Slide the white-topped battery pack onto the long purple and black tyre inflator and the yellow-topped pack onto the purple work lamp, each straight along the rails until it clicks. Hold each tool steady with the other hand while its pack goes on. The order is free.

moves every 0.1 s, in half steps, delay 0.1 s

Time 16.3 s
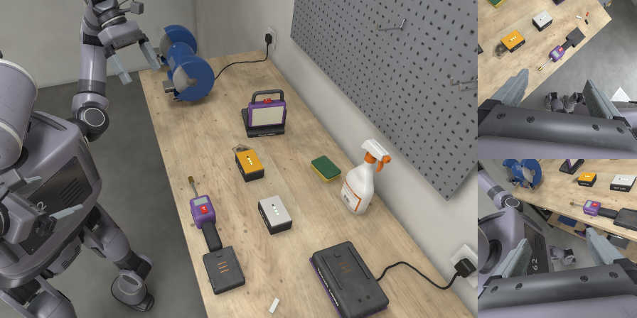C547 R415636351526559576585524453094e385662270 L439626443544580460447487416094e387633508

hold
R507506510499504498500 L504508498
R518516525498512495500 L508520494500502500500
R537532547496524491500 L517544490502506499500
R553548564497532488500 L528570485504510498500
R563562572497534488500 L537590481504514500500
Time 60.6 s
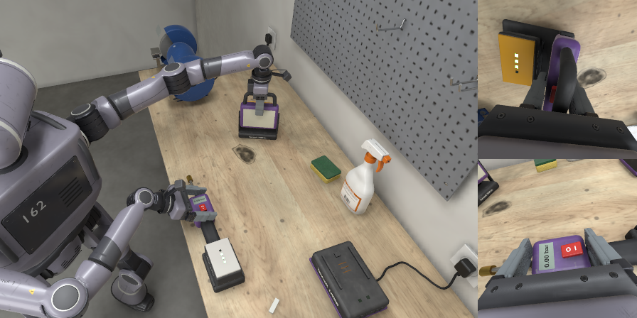C547 R481717405580550532537500407089e409692322 L520700501500600500493500400038e451658486

L499502503
hold
hold
R498500501 L500498500
R494492501498500501500 L500486500499500498500
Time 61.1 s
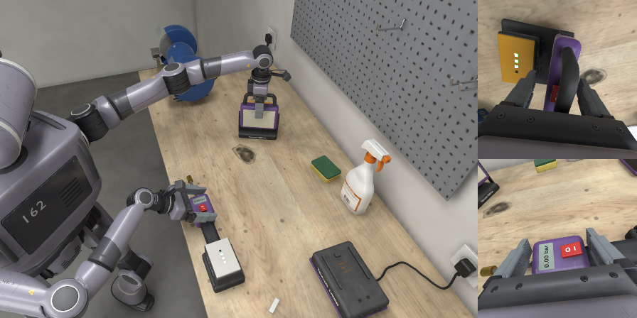C547 R481717405580550532537501407094e409692321 L520701502500600499493499400070e451658486

R489480496 L497470499499500494500
R480458494 L497448499500498489500
R471440489 L498432501500498485500
R465426485 L500420500498500481500
R461422482 L500416500498500481500
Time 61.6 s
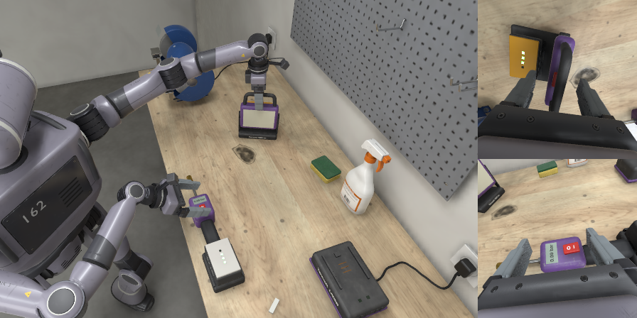C547 R476707404580551532537500407094e409689319 L520689502509600499493499400070e448655490

R457416482 L499412503499500483500
R455416483 L496412502501500487500
R460426485 L492420501
R471446489 L489434500499500498500
R486470493 L494462501
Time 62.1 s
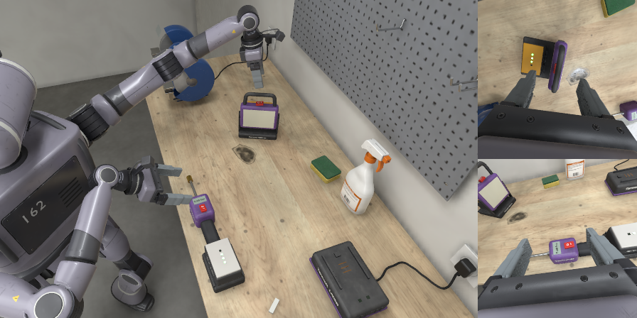C547 R465687399580551532537500407094e411680314 L518667502520598498493499400070e445648490

hold
hold
hold
hold
hold
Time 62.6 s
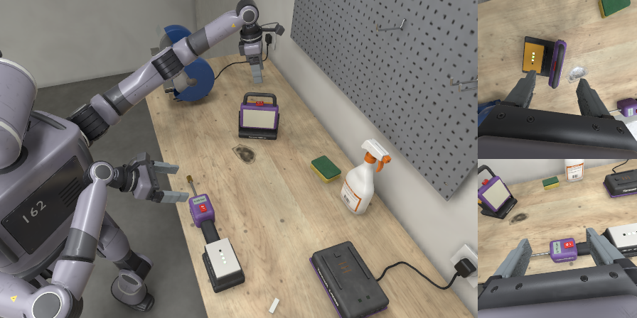C547 R464684399580551532537500407094e411678313 L518664502520598497493499400070e446645488

hold
hold
hold
hold
hold
